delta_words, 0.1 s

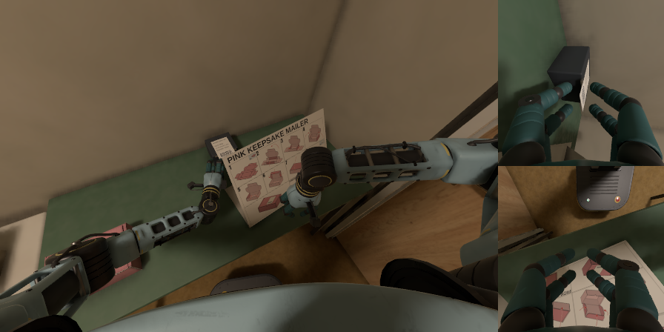R 144 542 219, 0 100 0, -99 0 -13, 15, tips 19 -16 130, 19 16 131, -19 16 131, -19 -16 131. L -130 620 437, 2 22 98, 0 -98 22, 24, tips 19 20 131, 19 -20 131, -19 -20 131, -19 20 131. Base. Head -8 55. Camera 703, 0 82 57, 100 0 0

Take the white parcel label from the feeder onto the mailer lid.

R right 0 tipaway 0 close 1t500500500i500500500m500500500r500500500 L right 13 down 7 away 18 tipaway 0 open 1t500501500i500500500m500500500r500500500 B500500500 E500500
